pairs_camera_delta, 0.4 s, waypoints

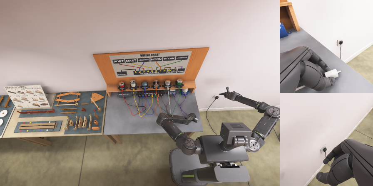R 833 9 1502, -43 3 90, 89 -17 43, 12, tips 12 22 105, 13 57 105, 6 37 62, -8 33 55, -18 33 50. L 591 273 1563, 60 52 61, -26 84 -47, 5, tips 13 -27 104, 13 -51 105, 6 -37 56, -8 -34 51, -18 -33 46. Base. Camera 1538, -6 -50 -87

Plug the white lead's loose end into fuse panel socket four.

R: position x=+0 y=+0 z=+0 rotation rx=+0.0 ry=+0.0 rz=+0.0 grip=-1 thumb thumb_x=+0 thumb_y=+0 thumb_z=+0 index index_x=+0 index_y=+0 index_z=+0 middle middle_x=+0 middle_y=+0 middle_z=+0 ring ring_x=+0 ring_y=+0 ring_z=+0 little little_x=+0 little_y=+0 little_z=+0 | L: position x=-72 y=-18 z=-22 rotation rx=-1.7 ry=-4.6 rz=-7.5 grip=-5 thumb thumb_x=+0 thumb_y=-5 thumb_z=-2 index index_x=+1 index_y=+5 index_z=-2 middle middle_x=+0 middle_y=+0 middle_z=+0 ring ring_x=+0 ring_y=+0 ring_z=+0 little little_x=+0 little_y=+0 little_z=+0 | base forward=+0 left=+0 turn_left=+0.0
